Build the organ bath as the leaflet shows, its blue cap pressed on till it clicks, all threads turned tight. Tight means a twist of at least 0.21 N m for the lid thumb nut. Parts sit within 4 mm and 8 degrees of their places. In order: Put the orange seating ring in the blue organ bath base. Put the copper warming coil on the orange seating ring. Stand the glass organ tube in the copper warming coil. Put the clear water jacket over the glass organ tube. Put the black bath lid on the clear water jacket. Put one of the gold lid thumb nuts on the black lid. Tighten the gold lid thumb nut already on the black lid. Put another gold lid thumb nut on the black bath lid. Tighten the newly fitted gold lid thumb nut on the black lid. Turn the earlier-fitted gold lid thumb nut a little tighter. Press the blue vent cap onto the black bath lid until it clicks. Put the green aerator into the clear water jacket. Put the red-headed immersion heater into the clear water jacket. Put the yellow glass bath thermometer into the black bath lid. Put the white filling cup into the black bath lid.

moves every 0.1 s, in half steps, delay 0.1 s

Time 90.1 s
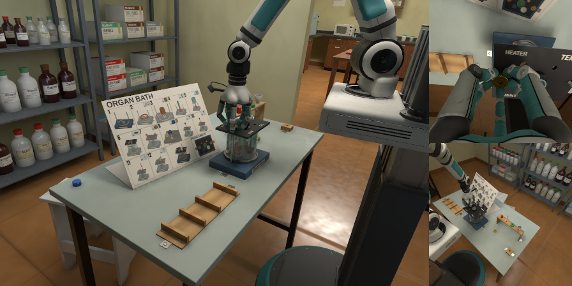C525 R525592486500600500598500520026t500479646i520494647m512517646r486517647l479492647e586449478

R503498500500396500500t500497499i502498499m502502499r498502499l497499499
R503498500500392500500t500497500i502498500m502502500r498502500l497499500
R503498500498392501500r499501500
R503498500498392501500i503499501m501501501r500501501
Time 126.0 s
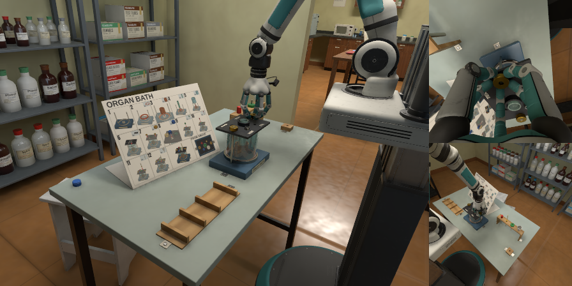C525 R547592518500600500484500401030t500477645i521494645m514519645r486519646l478492645e597446489

R501498502500392500500t500499500i501499500
R501498502501394502500m500500501r499500500
R503498500501412502500t500501501i499500501r499502501l500501501
R503498500500448500500t500505501i496501501m501502501l503502501
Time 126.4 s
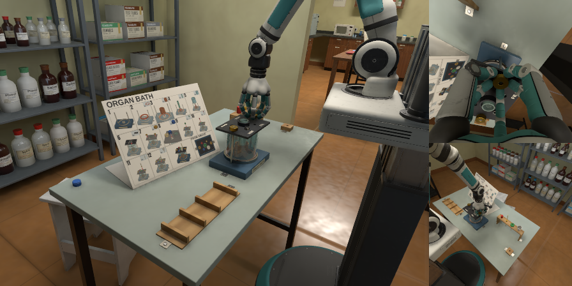C525 R547593518500600500558500418031t500477645i521493645m514519646r485519646l478492645e597446489

R503498500500478500500t500508501i492503501l507503501
R503500500500490500500t500504500i496501500l509503500
R503500500500512500500t500501500i499500500m500499500r501500500l501500500
R504500499500556500500t500503498i494501496m496495498r504495498l506502496
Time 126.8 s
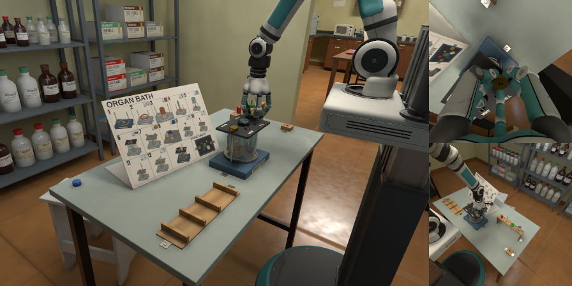C525 R546592518500600500568500427030t500482647i519494647m515520646r485520647l480493648e597446489

R504500499500592500500t500507496i488503493m493490495r508490495l511504492
R504498499498606501500t500510494i485505491m491488493r509487493l515505491
R503498498498606501500r508489493l513504492
R502498499500606500500r507490494
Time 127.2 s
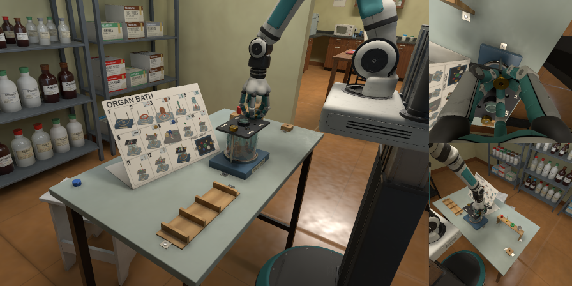C525 R547593518500600500513500401025t500482646i517494646m513517645r487518646l482494646e597446489

R502496499500606500500
R502496499500606500500
R500496500500606500500m492491494l512505493
R500496500500606500500
